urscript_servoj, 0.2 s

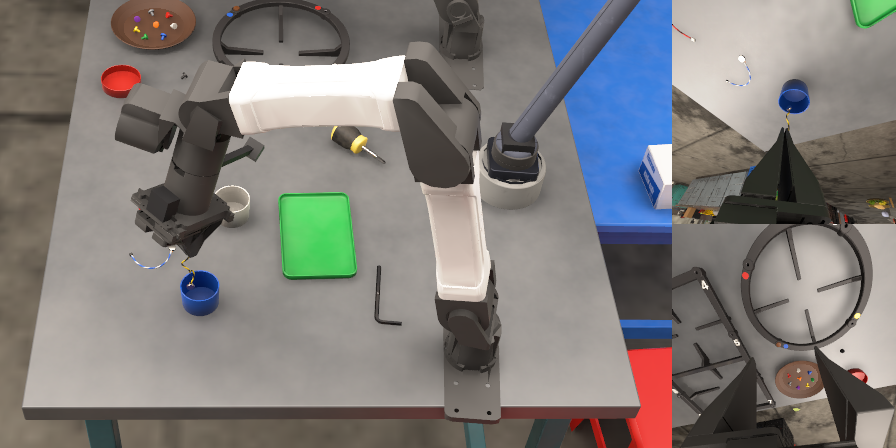R joints 1 24 74 81 91 2, 399 -296 127, 2 -1 -100, 2 100 -1, 75. L joints 10 13 93 62 106 59, 419 248 102, 24 24 -94, -77 63 -4, 2. Camera 257 1130 1175, -1 -66 -75, -100 -5 6
servoj([0.0137, 0.4214, 1.2866, 1.4152, 1.5838, 0.0286]) # right
rq_move(0) # right
servoj([0.1717, 0.2330, 1.6262, 1.0750, 1.8491, 1.0366]) # left
rq_move(248) # left

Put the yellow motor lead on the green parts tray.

servoj([0.2247, 0.1669, 1.6081, 1.1652, 1.8489, 1.0207]) # left
rq_move(255) # left
